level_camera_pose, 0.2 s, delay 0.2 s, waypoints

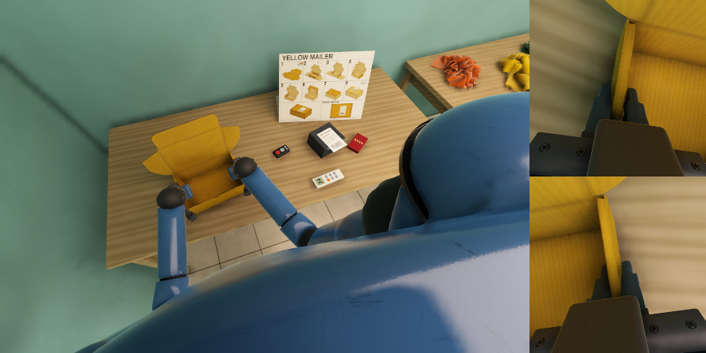R -116 795 463, -24 85 47, 89 -1 46, 13. L -329 789 351, -22 86 47, 89 -2 46, 20. Base. Camera 831, 0 88 48, 100 0 0
R471699366476585547589499546013 L418697338478586547589498546020 B500500500

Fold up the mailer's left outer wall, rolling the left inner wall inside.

R471701366477586546589499546007 L417698338477586545588499547010
